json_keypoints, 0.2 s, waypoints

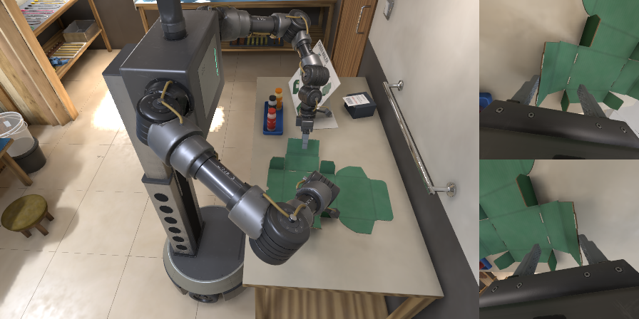R 458 -183 892, 0 28 -96, 0 -96 -28, 75. L 457 195 893, 1 -28 -96, 0 -96 28, 75. Base. Camera 368 -776 1821, -14 66 -74, 99 15 -5
{"right": {"points": [458.4, -216.4, 1007.2, 458.2, -137.8, 905.0, 457.9, -228.6, 878.8]}, "left": {"points": [456.4, 228.4, 1008.2, 457.3, 149.1, 906.3, 457.0, 240.3, 879.7]}, "base": [0.0, 0.0, 0.000]}

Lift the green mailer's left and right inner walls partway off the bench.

{"right": {"points": [459.1, -212.9, 1012.4, 458.8, -132.3, 911.9, 458.6, -222.0, 883.9]}, "left": {"points": [456.9, 225.1, 1013.2, 457.7, 143.9, 913.1, 457.6, 234.0, 884.6]}, "base": [0.0, 0.0, -0.001]}
